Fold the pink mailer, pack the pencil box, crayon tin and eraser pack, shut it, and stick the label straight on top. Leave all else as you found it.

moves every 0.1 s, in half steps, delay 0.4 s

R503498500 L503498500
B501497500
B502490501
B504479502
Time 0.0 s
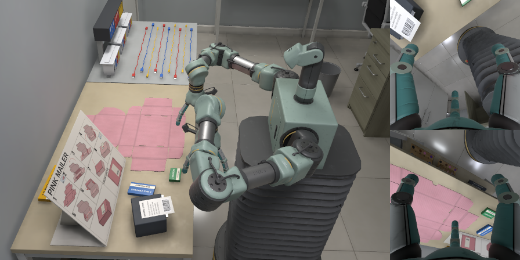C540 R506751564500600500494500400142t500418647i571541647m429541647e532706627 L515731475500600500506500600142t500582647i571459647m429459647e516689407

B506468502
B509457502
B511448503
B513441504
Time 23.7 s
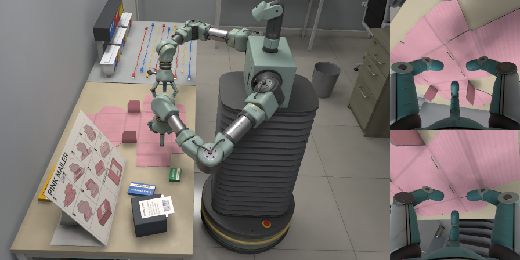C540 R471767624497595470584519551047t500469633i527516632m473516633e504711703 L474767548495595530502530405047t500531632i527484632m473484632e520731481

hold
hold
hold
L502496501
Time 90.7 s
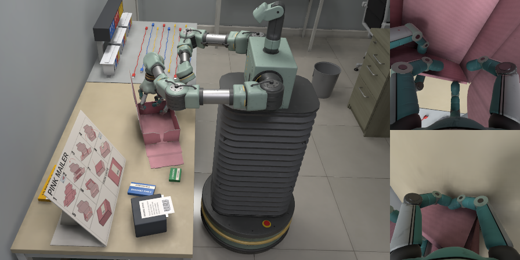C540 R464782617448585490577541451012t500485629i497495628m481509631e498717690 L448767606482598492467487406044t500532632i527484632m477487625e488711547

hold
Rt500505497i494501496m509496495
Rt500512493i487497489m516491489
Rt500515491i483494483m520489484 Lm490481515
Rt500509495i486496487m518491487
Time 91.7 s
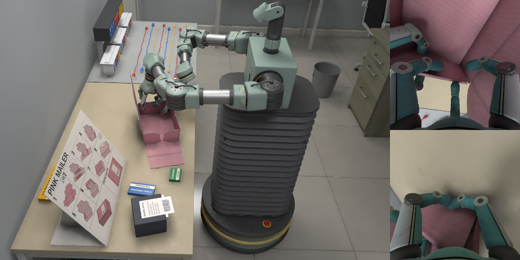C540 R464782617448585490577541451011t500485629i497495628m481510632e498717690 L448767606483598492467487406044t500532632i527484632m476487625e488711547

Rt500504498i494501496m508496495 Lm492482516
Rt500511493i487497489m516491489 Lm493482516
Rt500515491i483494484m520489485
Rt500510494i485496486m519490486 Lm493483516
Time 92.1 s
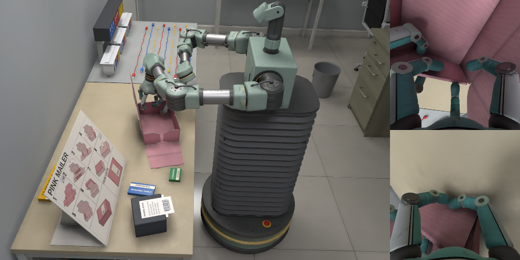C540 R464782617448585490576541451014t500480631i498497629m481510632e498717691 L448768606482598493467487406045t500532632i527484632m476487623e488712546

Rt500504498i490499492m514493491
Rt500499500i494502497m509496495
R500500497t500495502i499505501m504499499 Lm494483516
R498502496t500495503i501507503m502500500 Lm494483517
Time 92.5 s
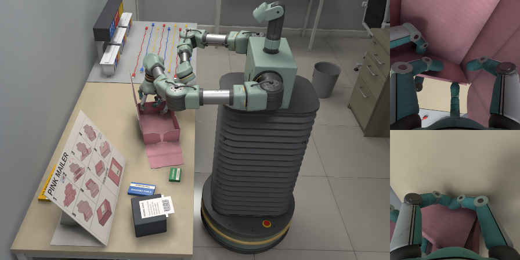C540 R464782617448585490577541451011t500485629i497495628m481510631e498717690 L448768606482598493467487406044t500532632i527484632m477487622e488712546

Rt500496502
Rt500504498i494502497m508496495
Rt500512493i487497489m516491489 Lm495484517
Rt500515490i483495483m520489484
Rt500510494i485496486m518490487
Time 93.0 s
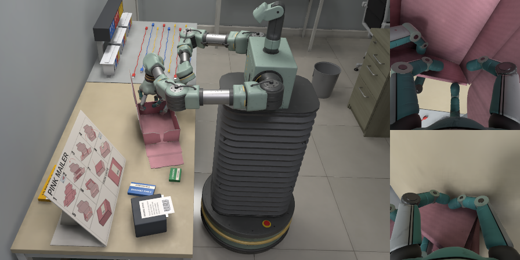C540 R464782616448585490576541451014t500480632i498496629m481510632e498717690 L448768606482598493467487406044t500532632i527484632m477487622e488712546

Rt500505497i489499491m514493491
Rt500500499i494502496m509496495 Lm495484517
Rt500496502i499506501m503499499
Rt500495503i501507503m501500500
Rt500496502m501500500 Lm496484517
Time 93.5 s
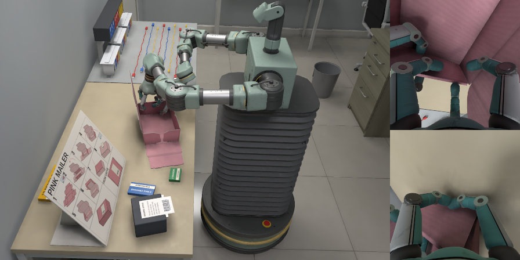C540 R464782616448585490577541451011t500485629i497495628m482510631e498717690 L448768606483598493467487406044t500532632i527484632m477487622e488712547

Rt500501500i497504500m504498498
Rt500509494i490499492m513493491
Rt500515490i484495484m519489485
Rt500512492i484495485
Rt500506497i488499491m515493491 L515552489
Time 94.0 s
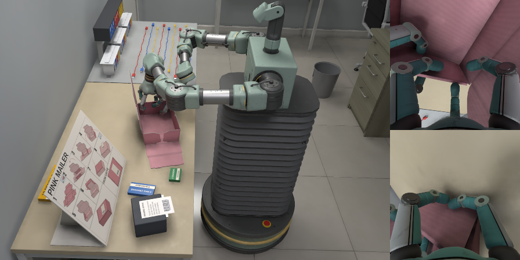C540 R464782616448585490577541451014t500480632i498496628m482510632e498717690 L448768606483598492467487406044t500532632i527484632m477487622e488712547

Rt500501500i493502496m510496495 L515556489
Rt500497501i498505500m504499498
Rt500495502i501507502m501500499 Lm496484517
Rm501500500
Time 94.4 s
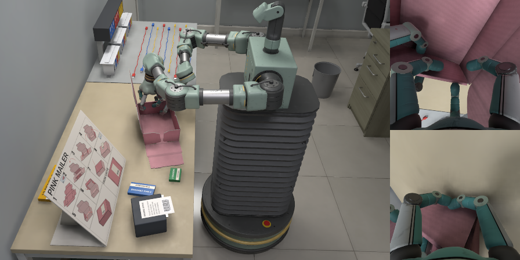C540 R464782616448585490577541451012t500485629i497495628m482510631e498717690 L448768606483598492467487406044t500532632i527484632m477487622e488712547

Rt500499501i500506502m502499499 L515554489
Rt500507496i492501495m510494494
Rt500513492i485496488m518490488
Rt500513491i484495485m519489485
Rt500508496i487498489m516491489
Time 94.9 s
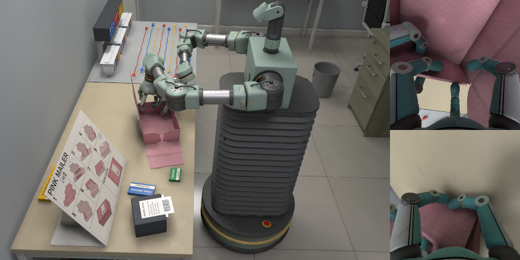C540 R464782616448585490576541451014t500480631i498496628m481511631e498717690 L448768606482598493467487406044t500532632i527484632m477487621e488712547

Rt500503499i491501494m512494493 Lm497484517
Rt500499501i496504499m507497497
Rt500494503i501507503m501500500
Rt500495502
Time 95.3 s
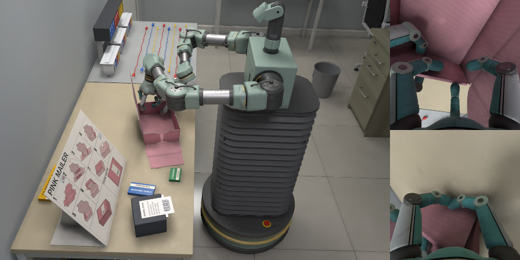C540 R464782616448585490577541451012t500485629i497495628m481510631e498717690 L448768606482598493467487406044t500532632i527484632m477487621e488712547

Rt500498501i500506502m502500499 Lm497484518
Rt500507496i492501495m510494494 L515556489
Rt500514491i485496487m518490487 L515558489
R500502497t500514491i484495484m519489485
Rt500508495i486498488m517491488
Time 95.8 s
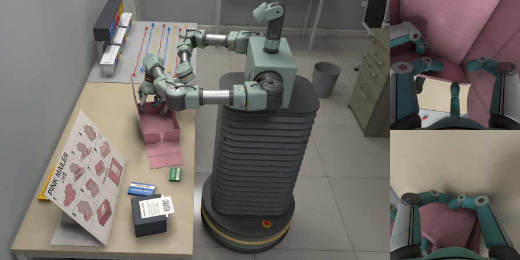C540 R464782616448585490577541451015t500480632i498496628m481510632e498717690 L448768606482598493467487406044t500532632i527484632m477487621e488712547

Rt500503498i491501493m512494492 L517558487m496483518
Rt500499500i496504498m507497496
Rt500494502i501507502m501500499
Rt500495502i501507503m501500500
hold
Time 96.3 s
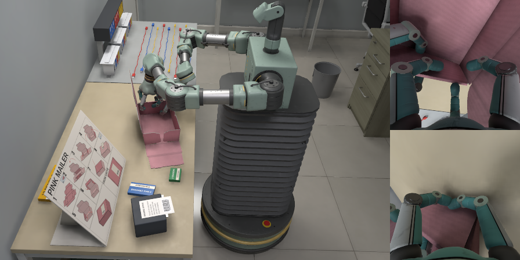C540 R464782616448585490577541451011t500485629i497495628m482510631e498717690 L448768606482598493467487406043t500532632i527484632m478488620e488712547

Rt500504498i495502498m507496496
Rt500511494i488498491m515491490
Rt500515491i483495484m520488485
Rt500511494i485496486m518490486
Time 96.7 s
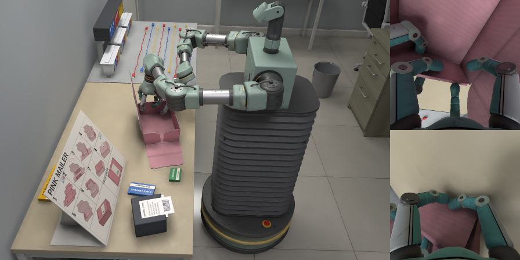C540 R464782616448585490577541451015t500480631i498496628m482511632e498717690 L447768606482598493467487406043t500532632i527484632m478487620e488712547

Rt500505497i489499491m514493491
Rt500501500i494502496m509496495
Rt500496502i499505501m504499498
Rt500495503i501507503m501500500 L517552487
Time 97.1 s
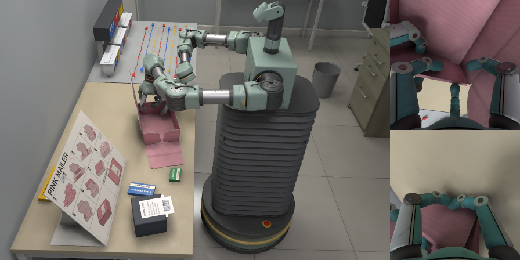C540 R464782616448585490577541451011t500485629i497495628m482510631e498717690 L448768606482598493467487406043t500532632i527484632m478487620e488712547

Rt500496502 L517534487m496482518
Rt500502499i496504499m506497497 L517516487
Rt500510494i489499491m514492491 L515504489
Rt500515490i484495484m519488485 L514496491m496484516
Rt500511492i484496485m519489485 L514492495m494484515
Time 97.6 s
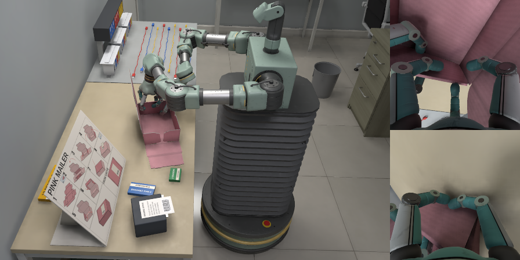C540 R464782616448585490577541451014t500481631i498496628m482511632e498717690 L448768606483598493467487406043t500532632i527484632m478487620e488712547

Rt500506496i488499491m514492490 L512490497
Rt500501499i493502496m509495494 L508488499
Rt500497501i498505500m504498498 L504486498m497493504
Rt500495503i501507503m501500500 Lm501507495
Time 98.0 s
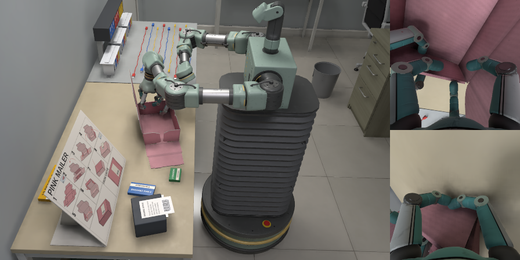C540 R464782616448585490577541451011t500485629i498495628m482510631e498717690 L448765605484598491468486406046t500532632i527484632m476483630e488710546

Rt500496502 Lm502511493
Rt500498501i500506502m502499499 Lm501511494
Rt500507496i492501495m510494494 Lt500500501m499507497
Rt500514491i486496487m517490487 Lt500500501
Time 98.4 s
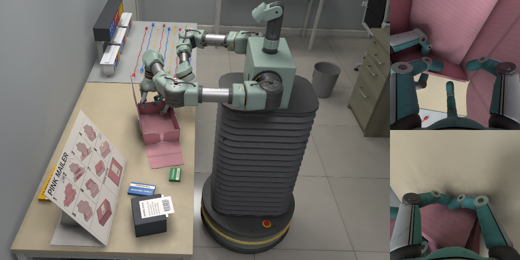C540 R463782616448585490577541451013t500482630i498495628m482510631e498717690 L449763605486598489467485407054t500532632i527484632m472471640e488708547

Rt500514491i484495485m520489485
Rt500508495i487497488m517491488 Lt500500499
Rt500503499i491500494m512494493 Lt500500499
Rt500499501i496503499m507497497
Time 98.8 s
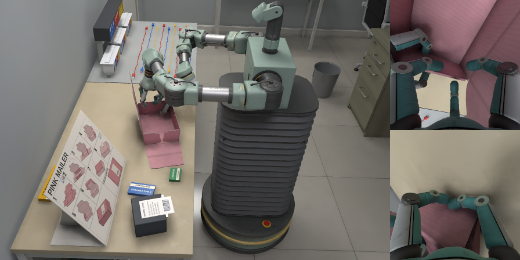C540 R463782616448585490577541451012t500483630i498496628m482510631e498717690 L449763605486598489467485407048t500532633i527484632m473484633e488706547

Rt500494503i501507503m502500500
Rm501500500
Rt500498501i500506502m502499499
Rt500507496i492501495m510494494
Rt500514491i486496487m518490487 L504498498
Rt500514491i484495485m520489485
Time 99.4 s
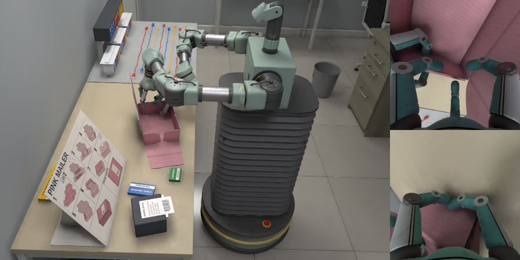C540 R463782616448585490577541451013t500482631i497496628m481510632e498717690 L449763605486598489467485407047t500532632i527484632m472484633e488706547

Rt500508495i487497488m517491488
Rt500503498i491500493m513494492
Rt500498500i496504498m508497496 L501498498
Rt500494503i501507503m502500500
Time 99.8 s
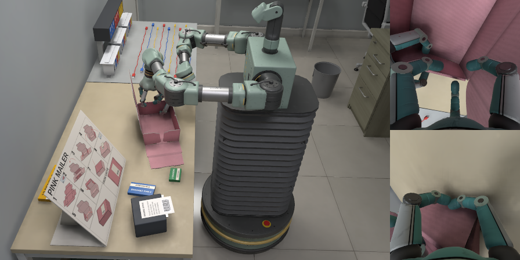C540 R463782616448585490577541451012t500485629i497495627m481510631e498717690 L449763605486598489467485407047t500532632i527484632m472484633e488706547

hold
Rt500498501i499506502m503499499
Rt500507496i492500494m511494493
Rt500514491i485496486m518489486
Rt500514492i484495485m520489485
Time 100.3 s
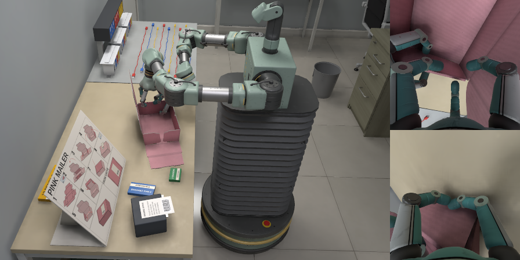C540 R463782616448585490577541451013t500482630i497496628m481510631e498717690 L450763605486598489467485407047t500532632i527484632m472484633e488706547

Rt500508495i487498489m517491488
Rt500503498i492501494m512494493
Rt500498501i497504499m507497497
Rt500494503i502507503m502500500
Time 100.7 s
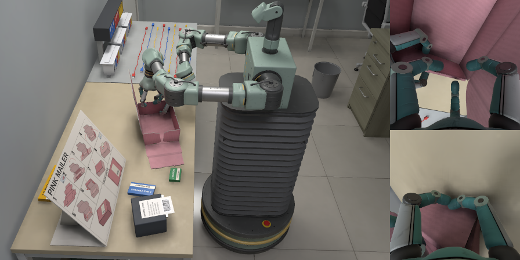C540 R463782616448585490577541451012t500484629i497495627m481510631e498717690 L449763605486598489467485407047t500532632i527484632m472484633e488706547

hold
Rm501500500
Rt500506497i494501497m509495495
Rt500513492i487497489m516491489
Rt500515491i484495485m520489485
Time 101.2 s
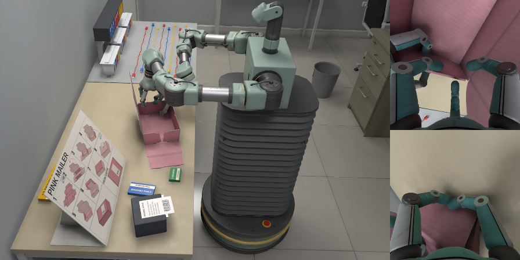C540 R463782616448585490577541451014t500481631i498496628m482510632e498717690 L449763605486598489467485407047t500532632i527484632m472484633e488706547

Rt500509494i486497487m518490487
Rt500504497i490499492m514493491
Rt500500499i495503498m508496496
Rt500496502i500506502m503499499
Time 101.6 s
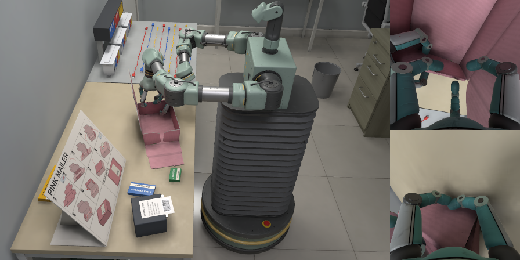C540 R463782616448585490577541451012t500485629i497495627m481510631e498717690 L450763605486598489467485407047t500532632i527484632m472484633e488706547

Rt500495502i501507503m501500500
hold
Rt500504498i495502497m508496495
Rt500512493i488497489m516491489
Rt500515491i484495485m520489485
Rt500510494i485496487m519490487
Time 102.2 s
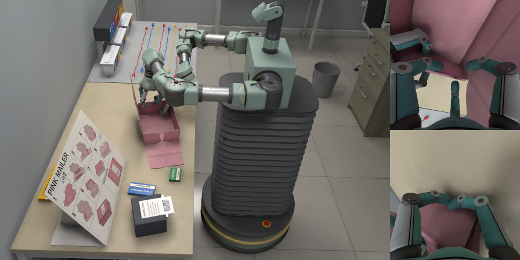C540 R463782616448585490577541451014t500481631i497496628m481510632e498717690 L449763605486598489467485407047t500532632i527484632m472484633e488706547

Rt500505497i490499492m515492491
Rt500501500i494502497m510495495
Rt500496501i499505501m504499498 L501500498
Rt500495502i502507503m502500500 L501506498
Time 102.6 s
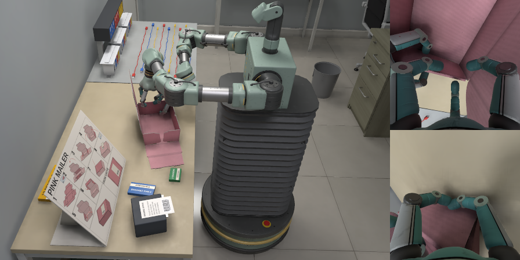C540 R463782616448585490577541451012t500485629i497495627m481510631e498717690 L450763605486598489467485407047t500532632i527484632m472484633e488706547

L501514498
Rt500501500i499505501m504498498 L503520500
Rt500508496i491500494m512493493 L504522498
Rt500514491i485496486m519489486 L504522498
Rt500513492i484495485m520489485 L504528495
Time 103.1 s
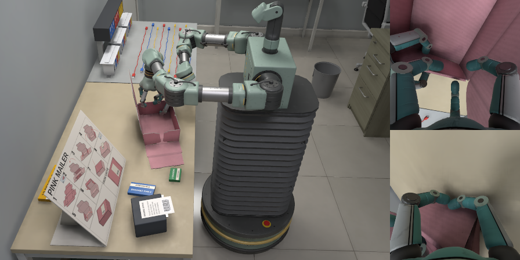C540 R463782616448585490577541451014t500481631i497496628m481511632e498717690 L449763605486598489467485407047t500532632i527484632m472484633e488707547

Rt500507496i488498490m517491489 L504532495m500497503
Rt500502498i493501494m512494493 L505534494m500496505
Rt500498501i497504499m507497497 L505538494m500495507
Rt500494503i502507503m502500500 L506540492m499494509
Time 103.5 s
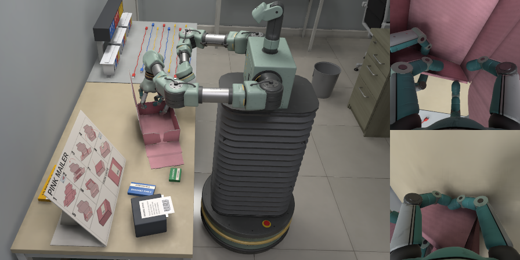C540 R463782616448585490577541451012t500485629i497495627m481510631e498717690 L449766605485598490467485407047t500532632i527484632m472487629e488709547

Rt500495502 L507540490m498493511
Rt500497501 Lm497492513
Rt500505497i495502497m509495495 Lm496490514
Rt500512492i488497489m516491488 Lm495489516
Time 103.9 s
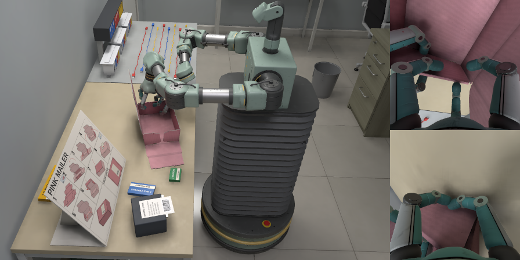C540 R463782616448585490577541451013t500483630i497495628m481510632e498717690 L449767606484598491467486407046t500532632i527484632m474488625e488710547

Rt500515490i484494484m521488484 Lm495488516
Rt500510494i486496487m519490486 Lm495487516
Rt500504498i490499492m515493491 Lm495487516
Rt500500501i495503497m510496495 Lm495486515
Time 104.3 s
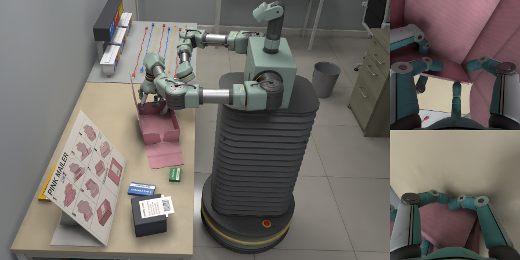C540 R463782616448585490577541451013t500482630i497496628m481510632e498717690 L449767606483598491467486407045t500532632i527484632m474489624e488711547

Rt500496502i500506501m504499498
Rt500495502i502507503m502500499 Lm495485515
Lm496484514
Rt500501499i498504500m505497497 Lm496483514
Rt500509495i491499493m513493492 Lm496483514
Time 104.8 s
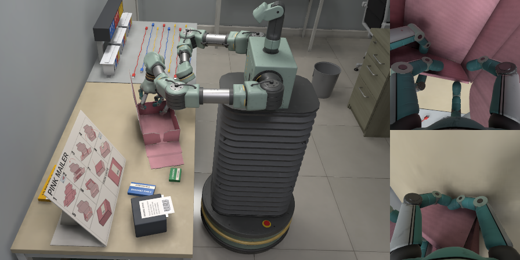C540 R464782616448585490577541451013t500484629i496495628m481510632e498717690 L449767606482598492467486407045t500532632i527484632m475489626e488711547

Rt500515491i485495485m520489485 Lm496482514
Ri485495485m520489485 L510544490
Rt500506497i489498491m516492490 L510548490m496482514
Rt500501499i494501496m511495494 L511550491
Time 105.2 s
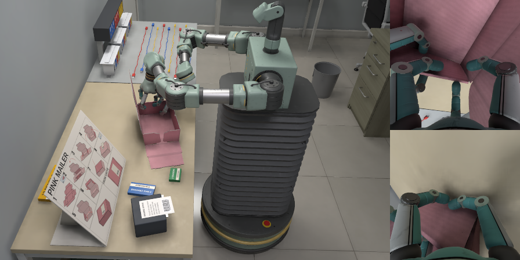C540 R463782616448585490577541451015t500480631i497496628m481511632e498717690 L448767606482598492467486407045t500532632i527484632m475488626e488711547

Rt500497501i498504500m506498497 Lm495482514
Rt500494503i502507503m502500500 L513550489m495481514
Rt500496502
hold
Rt500506497i493501496m510494494 Lm495480514
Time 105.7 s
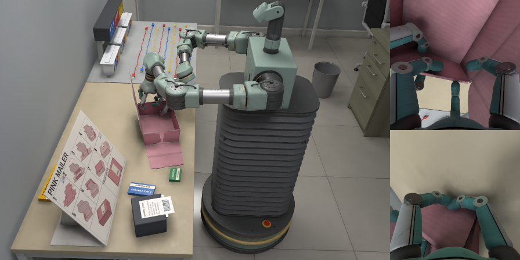C540 R464782616448585490577541451013t500484629i496495628m481510632e498717690 L448767606482598492467486407044t500532632i527484632m476487626e488711547

Rt500513492i487496488m518490487
Rt500514491i484494484m520489484
Rt500508494i487497488m518491487
Rt500503498i491500494m513494492
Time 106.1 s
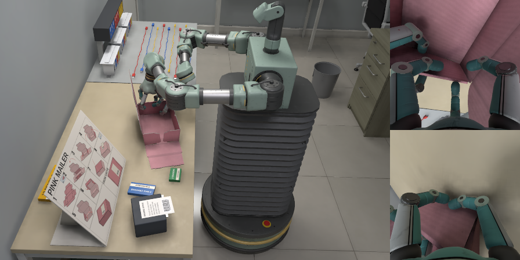C540 R463782616448585490577541451015t500480631i497497628m481511632e498717690 L448767606482598492467487406045t500532632i527484632m476487626e488711546

Rt500499501i496503499m508497496 Lm495480514
Rt500495502i501507502m502500499
Rt500495502i502507503 Lm495479514
Rt500497501
Rt500504498i495502498m508496496 L513550492
Rt500511493i488497490m515491489 L513554492
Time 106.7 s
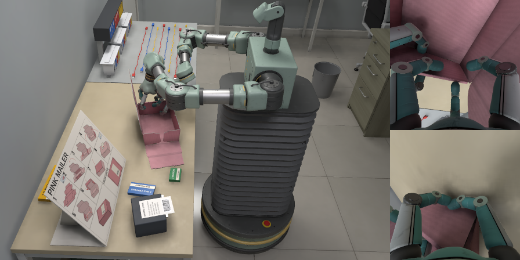C540 R464782616448585490577541451013t500484630i497495628m481510632e498717690 L448767606482598492467487406045t500532632i527484632m476487625e488711546

Rt500515490i484494484m520488484 L513556492
Rt500511494i485496486m519490486
Rt500505497i490499491m515493490
Rt500501500i495502497m510496495 Lm495479515
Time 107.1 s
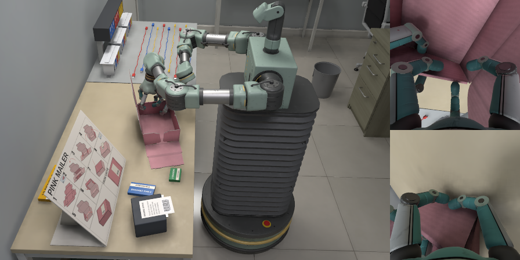C540 R463782616448585490577541451014t500481631i497496628m481511632e498717690 L448767605482598492467487406045t500532632i527484632m476486625e488711546

Rt500496502i499505501m505499498
Rt500495503i502507503m502500500
Rt500496502 Lm496480515
Rt500500499i499505501m504498498
Rt500508495i491499493m512493492
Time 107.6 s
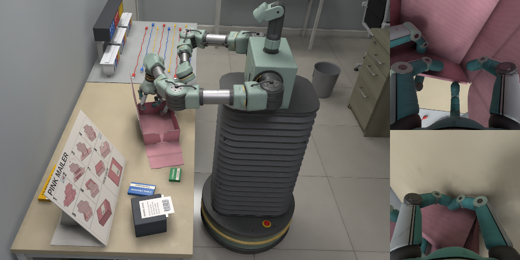C540 R464782616448585490577541451013t500485629i496495628m481510632e498717690 L448768606482598492467487406045t500532632i527484632m476487624e488711546

Rt500514491i485495485m519489485
Rt500513492i484495484m520489484 Lm497480515
Rt500507496i488498489m517491488
Rt500502498i492501494m512494492
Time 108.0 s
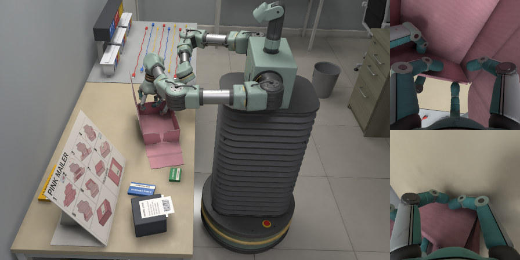C540 R463782616448585490577541451014t500480631i498497628m481511632e498717690 L448768606482598492467487406044t500532632i527484632m476487623e488711546

Rt500498501i497504499m507497496
Rt500494503i502507503m502500500
L516552492m498480515
L516556492
Rt500505497i494501496m509495494
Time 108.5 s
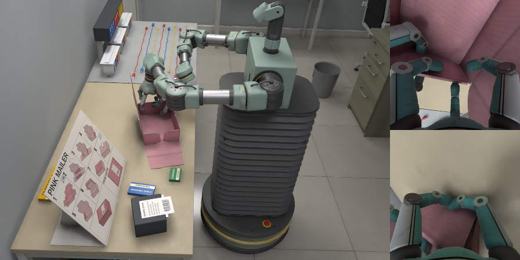C540 R464782616448585490577541451012t500484629i497495628m481510632e498717690 L448768606482598492467487406044t500532632i527484632m476487623e488711546

Rt500513492i487497488m517490487
Rt500515490i484494484m520488484 L517554490m498480516
Rt500509495i486497488m518490487
Rt500504498i491500493m514493491
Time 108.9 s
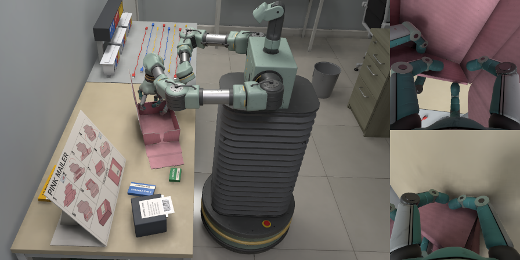C540 R463782616448585490577541451015t500479632i498497628m481511632e498717690 L448768606482598492467487406044t500532632i527484632m477487622e488712547

Rt500499500i495503497m509496495
Rt500495502i500506502m503499499 Lm499480516
Rt500495502i502507503m501500499
hold
Rt500502499i497503499m506497497
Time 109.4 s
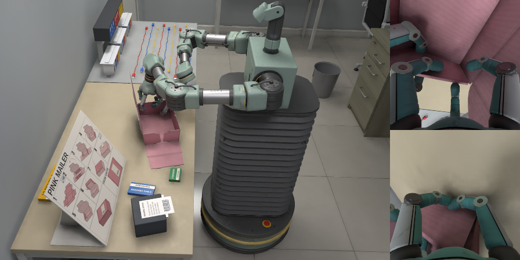C540 R464782616448585490577541451012t500484629i497495628m481510632e498717690 L448768606482598492467487406044t500532632i527484632m477487622e488712547

Rt500510495i490498492m514492491
Rt500515491i484494485m520488485
Rt500511493i485495486m519489486
Rt500505497i490499492m515492491
